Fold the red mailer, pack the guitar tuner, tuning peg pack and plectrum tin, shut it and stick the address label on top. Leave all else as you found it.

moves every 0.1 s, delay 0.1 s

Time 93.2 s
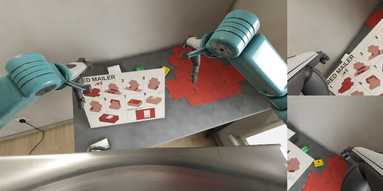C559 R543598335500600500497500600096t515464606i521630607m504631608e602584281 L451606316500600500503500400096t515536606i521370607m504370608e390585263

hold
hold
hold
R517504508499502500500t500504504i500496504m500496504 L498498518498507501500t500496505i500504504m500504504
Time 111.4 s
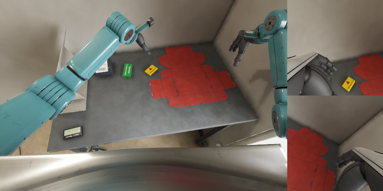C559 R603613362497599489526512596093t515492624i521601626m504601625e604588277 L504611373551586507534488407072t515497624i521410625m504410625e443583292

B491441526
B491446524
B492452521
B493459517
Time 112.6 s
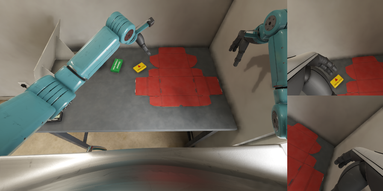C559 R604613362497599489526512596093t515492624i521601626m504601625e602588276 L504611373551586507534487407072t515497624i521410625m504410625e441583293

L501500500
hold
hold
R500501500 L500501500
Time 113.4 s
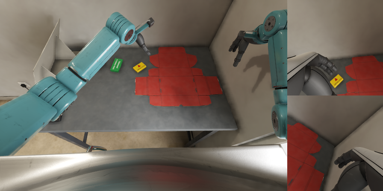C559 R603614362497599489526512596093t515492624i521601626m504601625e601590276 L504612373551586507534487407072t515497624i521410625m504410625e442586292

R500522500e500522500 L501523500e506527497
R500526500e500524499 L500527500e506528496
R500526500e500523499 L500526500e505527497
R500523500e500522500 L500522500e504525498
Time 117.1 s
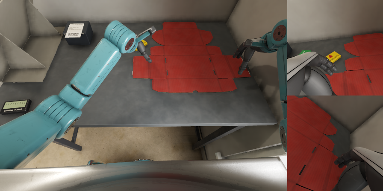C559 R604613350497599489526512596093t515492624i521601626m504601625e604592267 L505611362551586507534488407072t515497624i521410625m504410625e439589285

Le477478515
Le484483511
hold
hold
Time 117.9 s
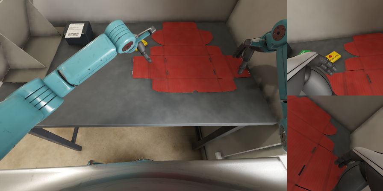C559 R605615355497599489526512596094t515492624i521601626m504601625e602590272 L505613365551586507534487407072t515497624i521410625m504410625e436582291

R508520541 L509522527
R508520540 L509521526
R507520538 L508522524e527485508
R504520525 L505521515e517487506
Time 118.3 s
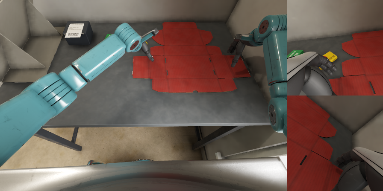C559 R608623372496599488526513596094t515492624i521601626m504601625e596582285 L509622376551586507534487407072t515497624i521410625m504410625e447577294

R502519509 L501518505e507494503
R501513500 L500511500e502499501
hold
R500505500500500500500
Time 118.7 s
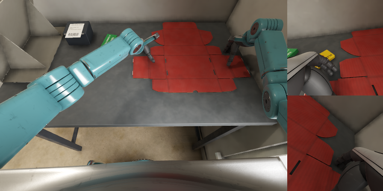C559 R609629376497599489525511596094t515492624i521601626m504601625e594581287 L510628379551586508534488407072t515497624i521410625m505410625e449576295

Lm499499501
R501504497 L500504496m499498501
R500503483m500501501 L501503483498498499500m499497501
R499502468 L500503468497497498500
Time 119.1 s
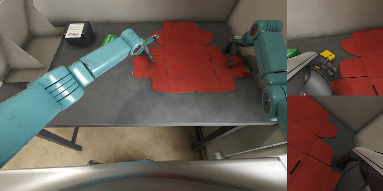C559 R609629376497600490525510596094t515492624i521601626m504602625e595583284 L510627378551586508534489407073t515497624i521409625m505408625e446578294

R498502459 L499502460496497497500
R497502458 L499502459496497497500m498502500
R495503459m500497501 L498502460495497497500m498503500e478516486
R495503458 L497502460495496497500e479514486
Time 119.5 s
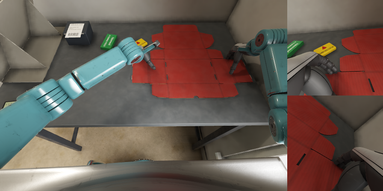C559 R608629360498600491525510596095t515492624i521601626m504604625e601593268 L510627362554584508538485409074t515497624i521410625m505407625e436586288

R494503458498499501500m500496501 L496502460495496497500m498503501e481514485
R493503459m500495500 L496502460496497497500m498503501e482515484
R491503459498498500500 L493502461495497497500e482514483
R489503459497497500500 L490503461495496496500e481513482
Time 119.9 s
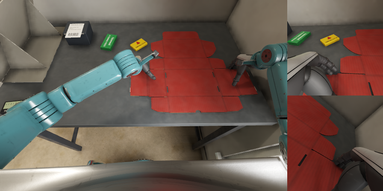C559 R605629343498600491524509597094t515492624i521601625m504602625e605598252 L508626346557582508542479411073t515497624i521410625m504409625e428591282

R487502460498495501500 L487502462495496496500
R486502461498493501500m500497501 L484502463495496497500
R484502462498491501500m500497501 L479502465495496497500
R482502464498489501500i501500500 L475502467495496497500m499500500
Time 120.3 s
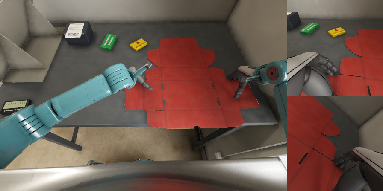C559 R600629327499600491517510598094t515492624i521601625m504601625e608599238 L502626331561579507546473415072t515497624i521410625m504411626e419596274

R479503466498487500500 L471502469495496497500
R477503469498485500500 L469502472496496496500m499498500e466498477
R475503474498483500500 L466501476496496496500
R474503479498481500500 L463501480496496497500m499496500
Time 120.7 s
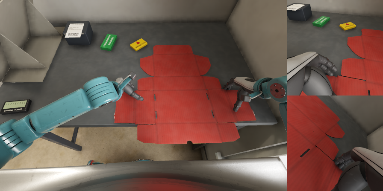C559 R591629314501600491498509600093t515492624i521602625m504600626e609598227 L491625320564576507548467419071t515497624i521410625m504412625e405595264

R473503484497480501500i501499501m501499500 L463501484496496497500
R473503488497480501500 L463501487496496497500m499495500
R474503492498479500500i501498501m501500500 L464501492496497498500
R474503496498479500500m501501500 L464501495496497498500m499495501
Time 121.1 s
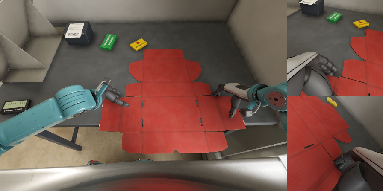C559 R581629309504599491471510595093t515492624i521602626m504599625e612596226 L476625314567573507551461423072t515497624i521410625m504412625e392590254

R474503499498479500500m501502500 L465501497496497498500m498494501e472477483
R475503501498480500500m501503500 L466501498497497498500e474475484
R478502502498482500500i500500499 L469501498497497498500m498493501
R481502502498484500500i500501499m501503501 L473501498497497498500
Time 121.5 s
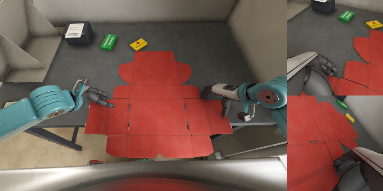C559 R571629309507599492445511583092t515492624i522600626m504599625e613595233 L462624313570571507553456427072t515497624i521410625m504411625e381581248

R483503502499486500500i500502499m501503501 L477502499498498498500m498493500
R484503502499487500500i500504498m501503501 L479502500498498499500m498493500
R484503502498487500500i500506497m501504500 L479502500498498499500
R485503502498487500500i501507496 L480502500498498499500m499492500
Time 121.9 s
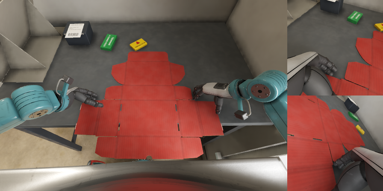C559 R564629311508599493430510571090t515493624i521596627m504600625e612595239 L453624313571570508554453430072t515497624i521410625m504411625e376574244

R490503501i501509495 L487502499
Ri501509495 L494502499
R498503499m500503500 Lm498492500
Ri500503500
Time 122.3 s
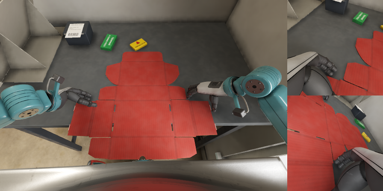C559 R561629311508599494424510565096t515493624i522605622m504601625e612595241 L449624313572569508554452431073t515497624i521410625m504410625e374572242

Ri500496503
Ri499494504
hold
R499500499499498499500i500495502 L498500501499499500500
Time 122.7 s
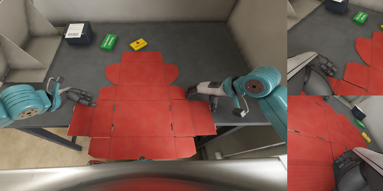C559 R561629311508599494424510565096t515493624i521605624m504601625e612595241 L449624313572569508554452431073t515497624i521409625m504409625e374572242

R496488500499496499500i500495501e499500508 L494489508498499498500
R491476501501494500500 L490479516497498496500
R478479497503490501500i500500499m500499500 L490481526495496491500m500501500
R465491490504486501500m500498500 L491490532493494486500m501505500
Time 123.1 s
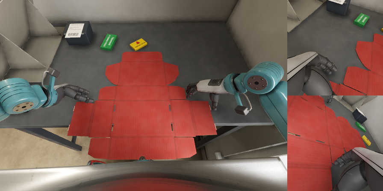C559 R558622311509600496420509560094t515493624i521599626m504604625e611595245 L447618317575566508553448434076t515497624i521410625m502403625e374569244

R458497488505484501500i500502500 L492495536492492484500m502506500
R457498488505484501500 L491496536492492484500
R458499488505484502500 L492497535493492484500
R458499488505483502500e479512511 L493497535493492484500m500501500
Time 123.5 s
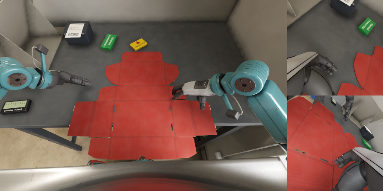C559 R541621307507600504409505540094t515493624i521602625m504602625e605599250 L444615332587548510545429446073t515497624i521410625m504408625e377573251

R458499488505483502500e477512512 L493497535492492484500
R458499488505484502500e476510513 L493497535492492484500
R458499488505484502500e476508513 L492497535492492485500
R459498488505484502500e475507514 L493498533493492486500
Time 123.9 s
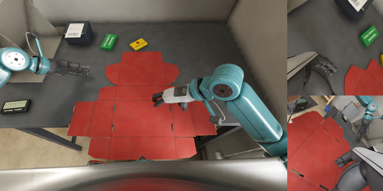C559 R523620302503599513401501517094t515493624i521601626m504602625e594603256 L441613347595528515532414460073t515497624i521409625m504409625e384577260

R459499488505484502500e474506514 L496499521496495491500
R462499489505485501500e475505513
R475499493503490501500e483502508 L500500500500499500500
hold
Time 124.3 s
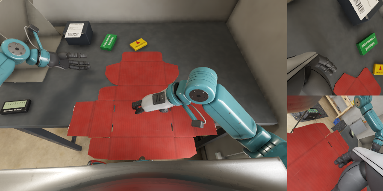C559 R506620298498598521400499495094t515493624i521601626m504602625e585605261 L440612355596519519524409466073t515497624i521409625m504409625e388579264

R500500500
hold
hold
hold
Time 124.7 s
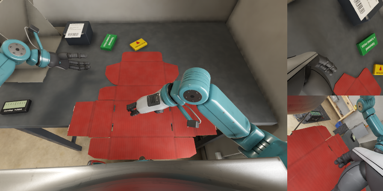C559 R505620298497598521400498493094t515493624i521601626m504602625e585605261 L440612355596519520525409466073t515497624i521409625m504409625e387579264

L499500500
hold
L499500500
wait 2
B499500499
B490502496
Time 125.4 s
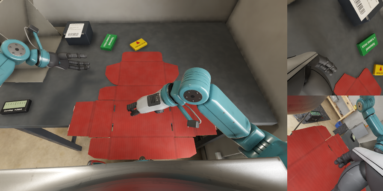C559 R505620298497598520400498494094t515493624i521601626m504602625e585605261 L440612354596519520525409467073t515497624i521409625m504409625e387579264

B476506490
B462509484
B455510481
B458509482
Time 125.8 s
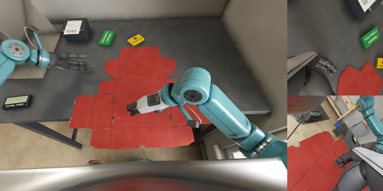C559 R505620298497598521400498493094t515493624i521601626m504602625e585605261 L440612355596519520525409466073t515497624i521409625m504409625e387579264

L500501501 B470506487
B487503494
hold
hold
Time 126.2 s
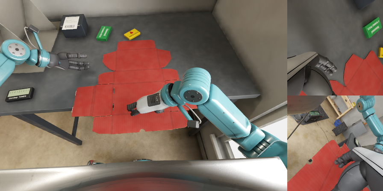C559 R505620298497598521400498494094t515493624i521601626m504602625e585605261 L440612355596519520525409466073t515497624i521410625m504409625e387579264

hold
hold
hold
hold
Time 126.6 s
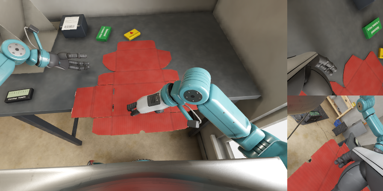C559 R505620298497598521400498494094t515493624i521601626m504602625e585605261 L440612355596519520525409466073t515497624i521410625m504409625e387579264

hold
hold
R499515500 L501510500
R498529501 L501519501
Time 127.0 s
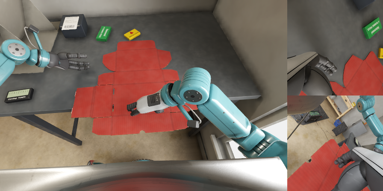C559 R505622298497598521400498494094t515493624i521601626m504602625e585606260 L440614355596519520525409466073t515497624i521410625m504409625e388579264

R499528500 L501516500499500500500
R499519500 L503506501
R500514500 L516501502
R500513499 L530501503501501501500
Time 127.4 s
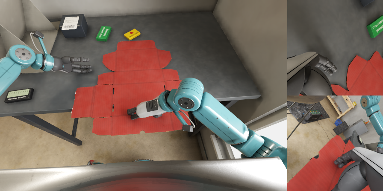C559 R505631298497598521400498494094t515492624i521601626m504602625e586607256 L442618355596519520525409467073t515497624i521409625m504409625e390581265

R500509500 L537501504501502501500
L536501504501502502500
Rm500499500 L535500505501502502500
L535500505501502501500
